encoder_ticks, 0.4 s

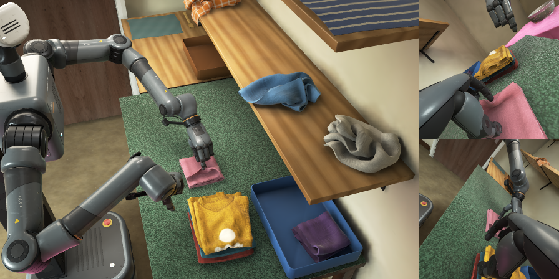R joints -14 64 21 127 97 -80 -51, 427 -342 131, 14 -4 -99, 29 96 0, 26, tips 17 17 123, 26 76 125, 6 44 75, -13 40 66. L joints 74 34 -85 89 94 -22 -16, 574 -138 50, 6 -27 -96, -22 94 -28, 27, tips 17 -17 124, 26 -76 125, 6 -44 75, -13 -40 66. Torso joints 575. Base. Camera 345 -1092 1070, 19 71 -68, 96 -28 -2
1891,2780,2290,3495,3155,1141,1464,26,17,17,123,26,76,125,6,44,75,-13,40,66,2894,2433,1086,3062,3113,1800,1871,27,17,-17,124,26,-76,125,6,-44,75,-13,-40,66,575,0,0,2048

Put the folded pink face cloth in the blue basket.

1890,2780,2291,3496,3154,1141,1465,26,17,17,123,26,76,124,6,44,75,-13,40,66,2918,2413,1088,3055,3096,1791,1912,27,17,-17,124,26,-76,125,6,-44,74,-13,-39,67,575,0,0,2048
